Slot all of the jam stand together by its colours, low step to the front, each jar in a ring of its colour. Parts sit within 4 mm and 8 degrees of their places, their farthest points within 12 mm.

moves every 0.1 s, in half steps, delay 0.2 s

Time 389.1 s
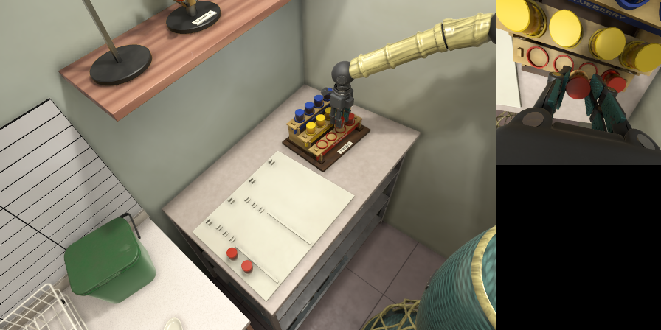C551 R558744495499600499576501565036e657633450

R500512497
R497504497
hold
hold
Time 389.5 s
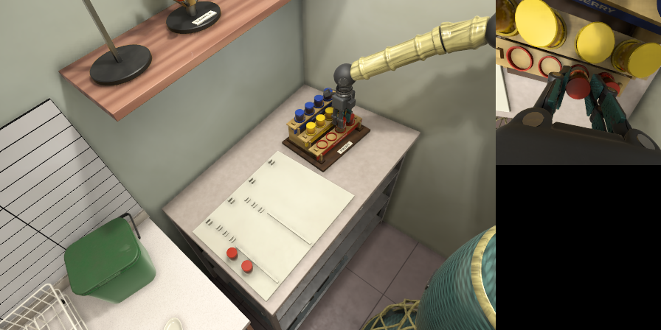C551 R560749499499600500576500565036e656635452

hold
hold
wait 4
R499502499
R499508499501502499500
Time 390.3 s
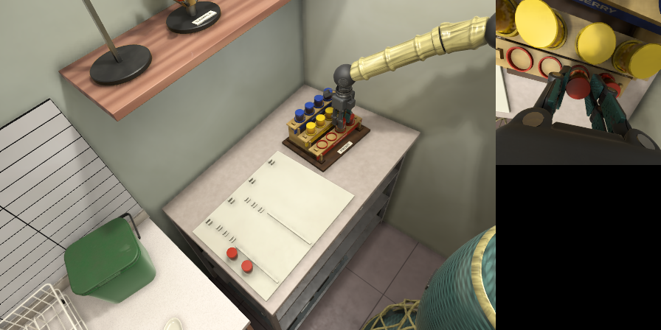C551 R560750499499600500576500565036e656635452

R499514499
R500516497
R500514497
R499510499
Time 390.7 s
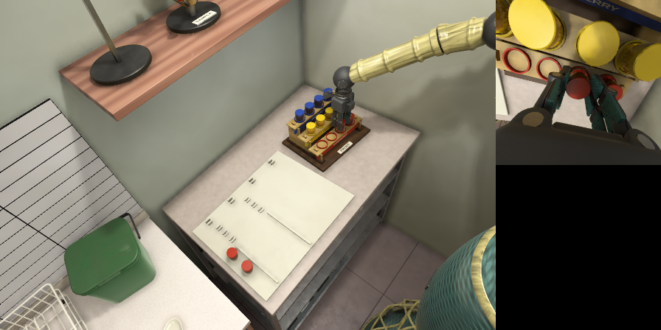C551 R560752499500600501576499565036e654636452

R499504499
hold
hold
R500500500500500500511
hold
